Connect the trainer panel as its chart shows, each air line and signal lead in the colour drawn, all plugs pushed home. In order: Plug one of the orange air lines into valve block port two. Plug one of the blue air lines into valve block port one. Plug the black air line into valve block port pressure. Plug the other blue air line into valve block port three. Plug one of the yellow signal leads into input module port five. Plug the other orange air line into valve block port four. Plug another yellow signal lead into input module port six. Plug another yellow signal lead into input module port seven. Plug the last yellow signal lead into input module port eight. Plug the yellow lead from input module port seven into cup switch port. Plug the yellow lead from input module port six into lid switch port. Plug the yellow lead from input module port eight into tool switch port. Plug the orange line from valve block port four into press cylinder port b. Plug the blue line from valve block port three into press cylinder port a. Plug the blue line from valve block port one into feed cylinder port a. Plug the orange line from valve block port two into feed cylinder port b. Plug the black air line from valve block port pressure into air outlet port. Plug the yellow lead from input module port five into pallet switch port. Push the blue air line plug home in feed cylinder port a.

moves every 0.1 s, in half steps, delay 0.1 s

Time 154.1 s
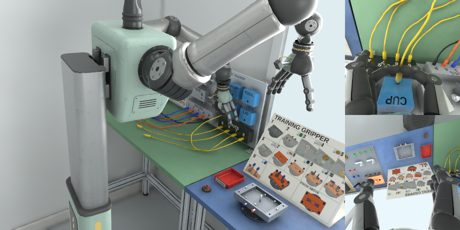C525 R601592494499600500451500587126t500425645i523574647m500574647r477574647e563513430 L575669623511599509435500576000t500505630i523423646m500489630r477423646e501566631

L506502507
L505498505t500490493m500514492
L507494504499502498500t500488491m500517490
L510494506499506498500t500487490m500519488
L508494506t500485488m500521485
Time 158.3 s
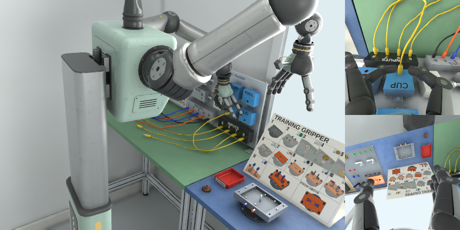C525 R601592494499600500451500587126t500425645i523574647m500574647r477574647e563513430 L572660621513599510439500580021t500520628i523398630m500482630r477398629e496559634

L417488468499478502500i500498498m500501500
L410496487499470502500
L404506513496462501500e437504535
L401512533496454499500e427506536
L402516543496452501500
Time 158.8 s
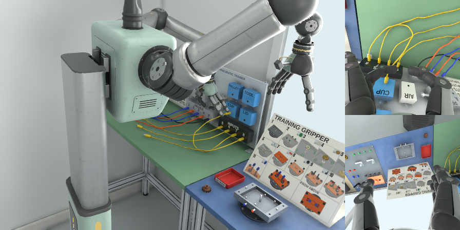C525 R601592494499600500451500587126t500425645i523574647m500574647r477574647e563513430 L548659618510599511420501560020t500520629i523399631m500482630r477398629e479559644

L402524543496450501500
L407532541498450499500
L409538541498450499500
L411540538498450499500
L409542539498450501500e422522508
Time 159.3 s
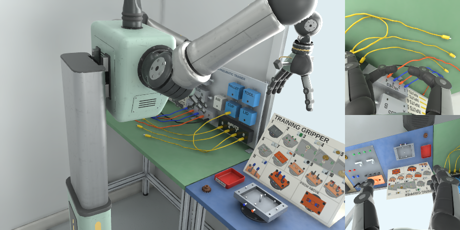C525 R601592494499600500451500587126t500425645i523574647m500574647r477574647e563513430 L523667630505599511401504515020t500520629i523399631m500482630r477398629e456566650

L409542541498452499500e421518507
L409542541498450499500
L409540539498450499500
L411540538499452496500
L409542539499450496500
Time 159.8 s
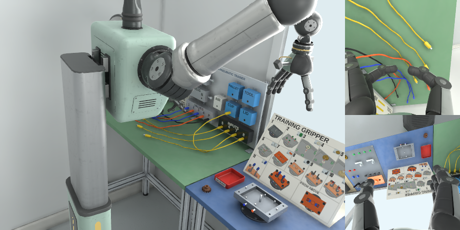C525 R601592494499600500451500587126t500425645i523574647m500574647r477574647e563513430 L498679641501599510405505468020t500520629i523399631m500482630r477398629e432572650

L411540540499450498500
L413542540499452498500
L420546536499456498500
L437552527499464498500
L460552515501476498500
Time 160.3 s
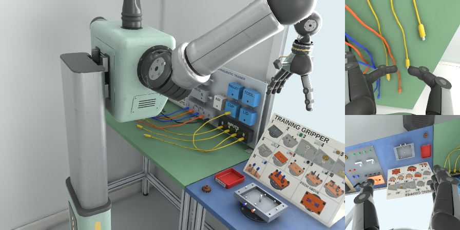C525 R601592494499600500451500587126t500425645i523574647m500574647r477574647e563513430 L474692652499600509429506430020t500520629i523399631m500482630r477398629e416575645

L481542505501486498500
L496528499
L501512498
L499502498500500500500
hold
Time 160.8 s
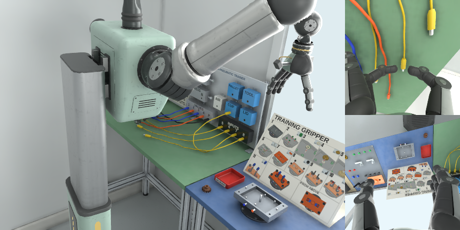C525 R601592494499600500451500587126t500425645i523574647m500574647r477574647e563513430 L471701654499600510436507424020t500520629i523399631m500482630r477398629e418576646

hold
L501512496
L503526495500498500500
L501532498
L501532498500498500500
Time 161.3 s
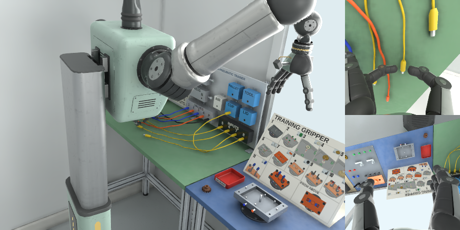C525 R601592494499600500451500587126t500425645i523574647m500574647r477574647e563513430 L471705654499600509436507423020t500520629i523399631m500482630r477398629e421578647

L501528496
L499522496
L497516497
L498510499
L500508500
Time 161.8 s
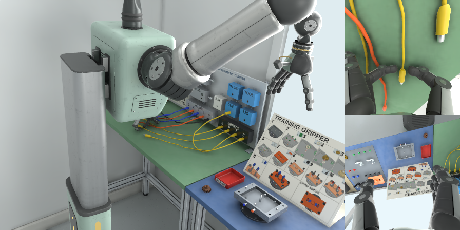C525 R601592494499600500451500587126t500425645i523574647m500574647r477574647e563513430 L471711653499600509437506423019t500519627i523399631m500482630r477398629e425580647

Lt500501502
Lt500501503m500499501
hold
Li500498498m500501501
Lt500497502m500504501
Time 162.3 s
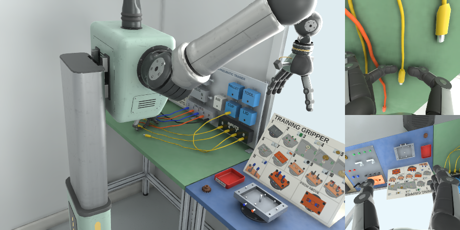C525 R601592494499600500451500587126t500425645i523574647m500574647r477574647e563513430 L471711653499600509437506423019t500519627i523399631m500482630r477398629e425580648

hold
Lm500504501
Lt500497502m500504501
Lm500504501
Lt500498502m500504501
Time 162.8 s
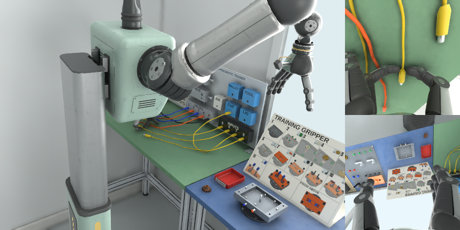C525 R601592494499600500451500587126t500425645i523574647m500574647r477574647e563513430 L471711653499600509437506423009t500515627i523400631m500489630r477398629e425580648

Lt500498502m500504501
Lt500497502m500504501
Lm500500501
Lt500497498i500499499m500508495r500502502
Lt500492495i500502501m500517489r500504504
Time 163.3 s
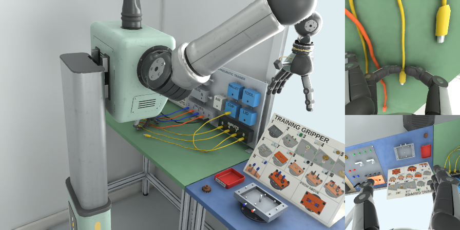C525 R601592494499600500451500587126t500425645i523574647m500574647r477574647e563513430 L472711653499600509437506423004t500513627i523400632m500491630r477398629e425580648

Lt500487492i500505504m500524482r500506505
Lt500487493i500506505m500522484r500506505
Lt500487494i500506505m500519487r500506505
Li500507505m500519487r500507505
L496498499t500487494r500507505
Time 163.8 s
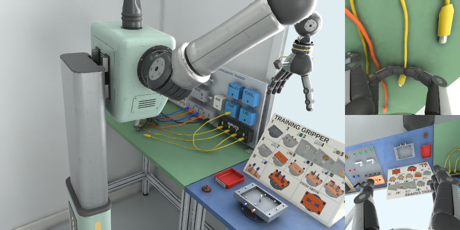C525 R601592494499600500451500587126t500425645i523574647m500574647r477574647e563513430 L472712653500600510437508423000t500510626i523404635m500497627r477406636e425580647

L496484499t500487493i500507505m500520486r500507504
L497470497t500486492i500507505m500521485r500507504
L499460498t500487493i500506504m500520486r500507504
L499460498t500490495i500505503m500515490r500507504
L497476497t500493497m500511494r500507504
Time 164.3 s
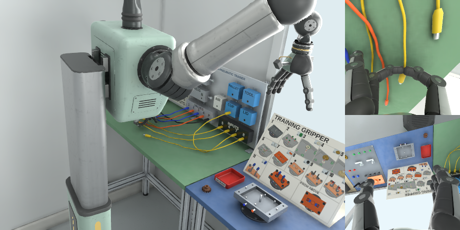C525 R601592494499600500451500587126t500425645i523574647m500574647r477574647e563513430 L471704654499600509437507423000t500510628i523413641m500497629r477416642e420578646

L499492498i500503501
Li500502501r500503501
Li500503501
L499498498i500504502
Lr500501500
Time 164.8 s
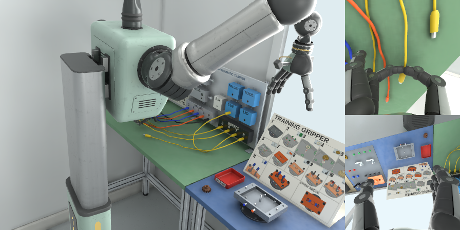C525 R601592494499600500451500587126t500425645i523574647m500574647r477574647e563513430 L472703654499600509437506423000t500510628i523418643m500496630r477422645e420577646

Li500503501
hold
L499496496i500502501
L506488492500504500500i500502501
L517476485500508500500
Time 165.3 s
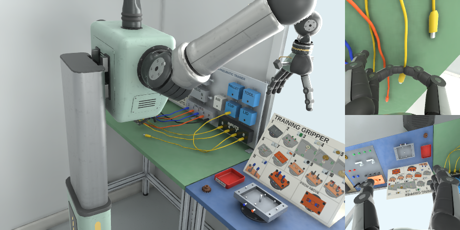C525 R601592494499600500451500587126t500425645i523574647m500574647r477574647e563513430 L472702653499600509436507424000t500510629i523422645m500496630r477423645e420577646

L532456473501512502500i500501500
L546440463502516501500
L553432457501522502500t500492495m500513491
L558430454501524502500t500490494m500515489
L562438453501526502500t500489493m500517488
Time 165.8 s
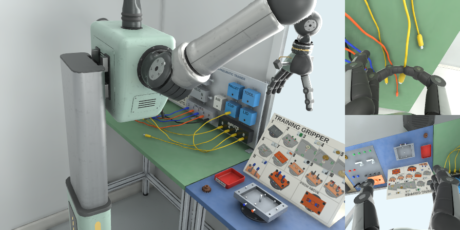C525 R601592494499600500451500587126t500425645i523574647m500574647r477574647e563513430 L485687643500599510424506436000t500510628i523423645m500497630r477423645e424575648

L567446449501530502500t500487491m500520485
L574452443501536502500t500488492m500519486
L575458439501538504500t500489493i500501500m500516488r500501500
L577460438501538504500t500491495i500501501m500514491r500501501
L577462438501538502500t500493496m500511493e604478501
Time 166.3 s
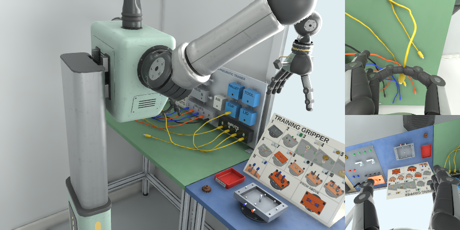C525 R601592494499600500451500587126t500425645i523574647m500574647r477574647e563513430 L505674628501599511407505464000t500509628i523423645m500497630r477423645e445573651

L575462439502538501500e610464494
L577460438502538501500e612452485
L577460438501538502500i500499499r500499499e606452478
L575462441501538502500e605454466
L575468441501536502500e597456462
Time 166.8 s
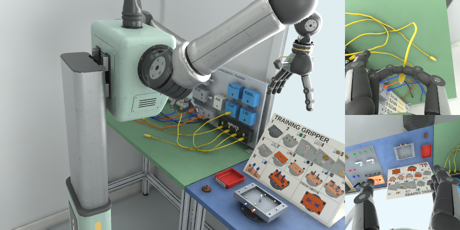C525 R601592494499600500451500587126t500425645i523574647m500574647r477574647e563513430 L527664611503599511400503501000t500509628i523423645m500497630r477423645e474561646

L574474443501536502500e590470457
L572486444502536501500e584488457
L574500443502534499500e581500454
L579508454502534499500e574502451
L584508467502536499500
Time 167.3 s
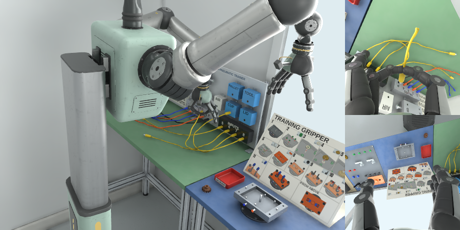C525 R601592494499600500451500587126t500425645i523574647m500574647r477574647e563513430 L549662596506599512406502534000t500509628i523422645m500497630r477422645e497557633

L590504482502538499500
L594500496500536500500t500492495m500513491
L594500504502536499500t500490494m500515489
L591502507501534498500t500489493m500517487
L577510510501530498500t500490494m500515489r500501500
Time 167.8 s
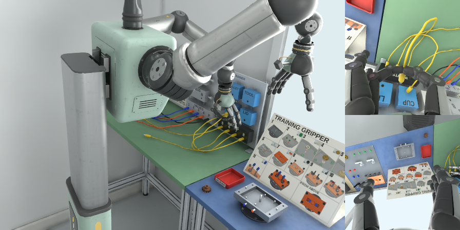C525 R601592494499600500451500587126t500425645i523574647m500574647r477574647e563513430 L575663594509599510423500564000t500509628i523422645m500497630r477422645e511559621

L560518515501524498500t500489493m500517487
L542526518501516498500t500487492m500520485
L526530520501512498500t500486491m500522483r500499500
L514526515500508500500m500521484
L509516510500504500500t500490494i500503501m500516489r500502501
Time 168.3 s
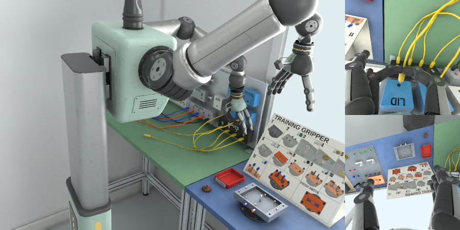C525 R601592494499600500451500587126t500425645i523574647m500574647r477574647e563513430 L587670599511599510434500575000t500509628i523422645m500497630r477422645e517564614

L503506503t500493496m500512493
Li500501501r500501501
Li500499500m500512492
Lr500499500
hold
Lr500499499
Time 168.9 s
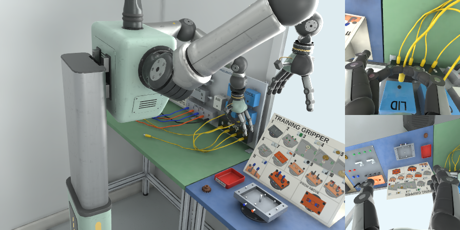C525 R601592494499600500451500587126t500425645i523574647m500574647r477574647e563513430 L588671599511599510434500575000t500509629i523423646m500497631r477423646e517565614

L497498503i500499500
L495500503
hold
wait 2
L503494503503500497500
L507490504505500495500
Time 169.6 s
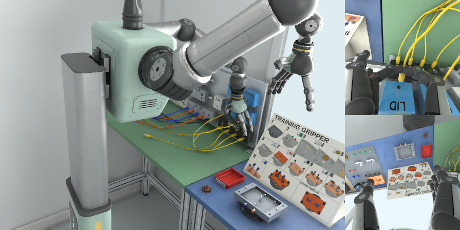C525 R601592494499600500451500587126t500425645i523574647m500574647r477574647e563513430 L587671600511599510434500575000t500509629i523422646m500497631r477423645e517565614

L510492506504500493500
L510496506505500495500
L508500508
L506502507
L504502507
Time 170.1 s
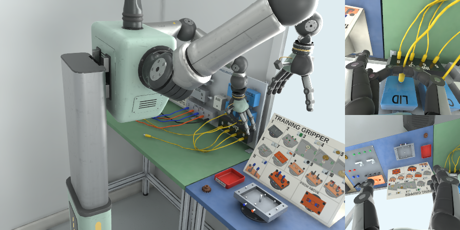C525 R601592494499600500451500587126t500425645i523574647m500574647r477574647e563513430 L591670601515598514434499575000t500509629i523422646m500497631r477423645e518565613

L504498507499502498500
L505494509499504498500t500492495m500514491
L505492509499506498500t500490494m500516489
L505494509t500488492m500518487
Lt500487491m500520485
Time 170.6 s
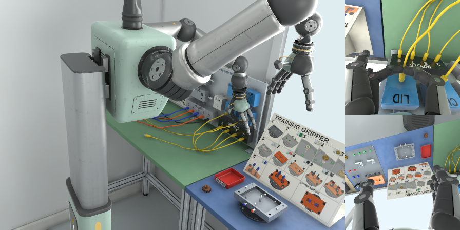C525 R601592493499600500451500587126t500425645i523574647m500574647r477574647e563513430 L592670602516598513437500578000t500509629i523422646m500497630r477423645e517565613

L504498507t500485489m500522482
Lt500484488m500524480
L504496507500502500500
L505496509500506500500
L507496511502510499500
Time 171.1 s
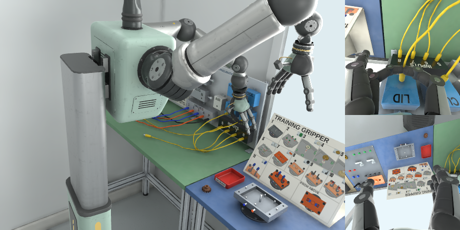C525 R601592493499600500451500587126t500425645i523574647m500574647r477574647e563513430 L592670602516598512438500579000t500509629i523422646m500497630r477423645e517565613

L509494512
L512494513
L512494515499500498500t500485490m500523482
Lt500488492i500498499m500520486r500498500
L514496515t500490494i500496498m500516489r500496499
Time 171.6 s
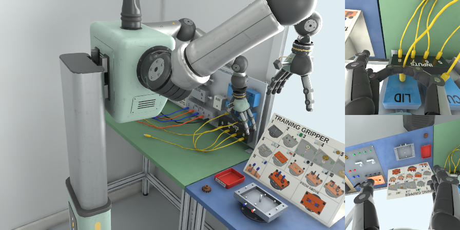C525 R600592493499600500451500587126t500425645i523574647m500574647r477574647e563513430 L592670602516598512442500581000t500509629i523422645m500497630r477422645e517565613

L514498515t500492495i500494497m500513492r500495497
Lt500494497i500493496m500509495r500494496
Lt500496498i500492495m500506497r500492495
Li500492495m500507496r500491495
Lt500495497i500493496m500508495
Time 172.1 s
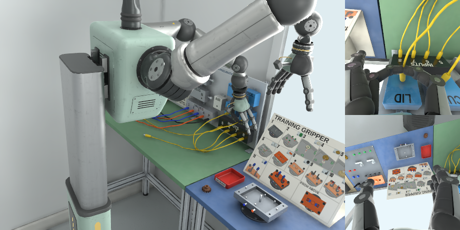C525 R601592493499600500451500587126t500425645i523574647m500574647r477574647e563513430 L592670602516598512442500581000t500509629i523414641m500496631r477413640e518565613

L510496514t500494497m500509495r500496498
L506498513m500510494
L503498512
L503500512t500493496i500501501m500511493r500501500
hold
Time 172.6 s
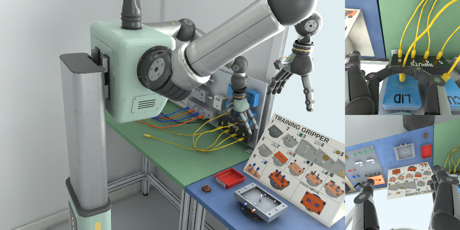C525 R601592493499600500451500587126t500425645i523574647m500574647r477574647e563513430 L592670603517598512442500581000t500509629i523408637m500497630r477408637e517565614

L507498513t500492495i500502501m500513492r500502501
L510496516
L512494515t500491495m500514491r500502501
Lt500491494i500502501m500515490r500502501
L507496511
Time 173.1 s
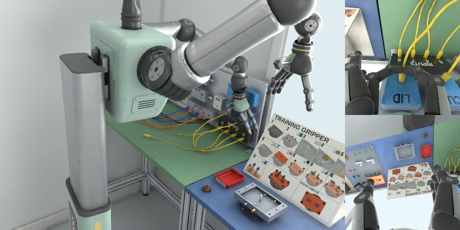C525 R601592493499600500451500587126t500425645i523574647m500574647r477574647e563513430 L593670603517598512442500581000t500509629i523410639m500497630r477411639e518565613

Lt500490493i500503502m500516489r500502501
hold
Lt500489493i500502501m500517488r500502502
hold
L504494507t500494495i500497498m500510492r500497499
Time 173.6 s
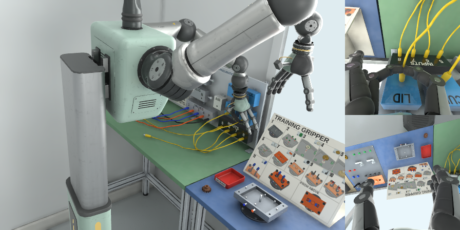C525 R601592493499600500451500587126t500425645i523574647m500574647r477574647e563513430 L593670603516598512442500581000t500509629i523414641m500497630r477413640e517565613

L502494506t500503499i500489493m500496498r500490493
L499494504t500510500i500487491m500486500r500487491
L496490499t500511501i500488491m500485501r500488491
L490476494t500510501m500486501
L483464490t500505501m500494501
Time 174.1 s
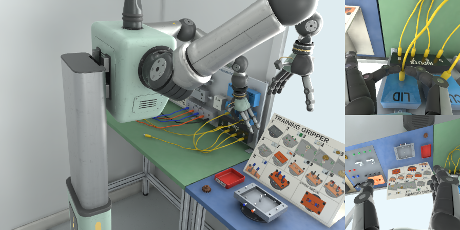C525 R601592494499600500451500587126t500425645i523574647m500574647r477574647e563513430 L593669603517598512441500581015t500517629i523400631m500484630r477400631e517564614

L471454483500496500500t500501500m500499500e490466509
L458454474500494500500i500499499r500499499
L436466463498488501500
L418482458499482502500m500501500
L410490474498472501500
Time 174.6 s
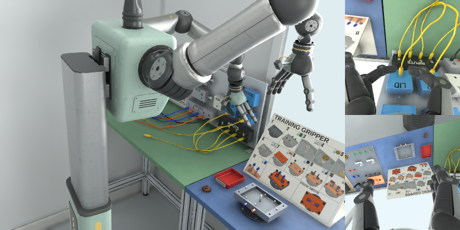C525 R601592493499600500451500587126t500425645i523574647m500574647r477574647e563513430 L581659596516598513436500577021t500520629i523398629m500481630r477398630e511556620

L406496496496462501500e464494536
L402500520496454501500r500498498
L403502534496448501500
L403504540494446502500
L403506540494446502500
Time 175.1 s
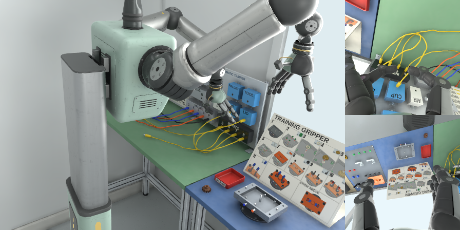C525 R601592494499600500451500587126t500425645i523574647m500574647r477574647e563513430 L556659599510598515411502545020t500520629i523397629m500482630r477399631e497557633

L405510540496446501500e439504541
L407516539496446501500e444494531
L410528536496448499500e442500530
L416538533498448499500
L414546533498446499500
